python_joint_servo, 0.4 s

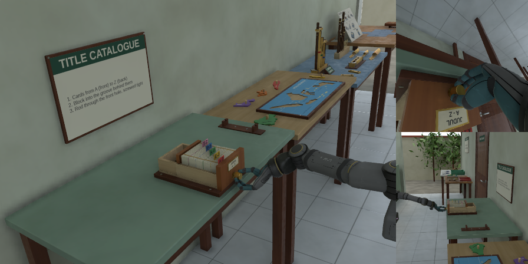R joints -80 90 -81 106 -26 -52 -34, 618 200 39, 100 0 0, 1 62 -78, 16, tips 14 26 104, 21 54 106, 6 55 105. Torso joints 502. Base. Camera 71 1154 677, 55 -74 -39, -82 -57 -7
arm.servo_j([-1.390, 1.565, -1.408, 1.850, -0.455, -0.904, -0.596])
arm.gripper.move(0.016)
arm.move_thumb(0.014, 0.026, 0.104)
arm.move_index(0.021, 0.054, 0.106)
arm.move_middle(0.006, 0.055, 0.105)
torso.move(0.502)
base.move(0.000, 0.000, 0.000)

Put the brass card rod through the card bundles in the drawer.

arm.servo_j([-1.381, 1.564, -1.406, 1.841, -0.451, -0.905, -0.596])
arm.gripper.move(0.001)
arm.move_thumb(0.014, 0.042, 0.098)
arm.move_index(0.018, 0.041, 0.101)
arm.move_middle(0.005, 0.045, 0.101)
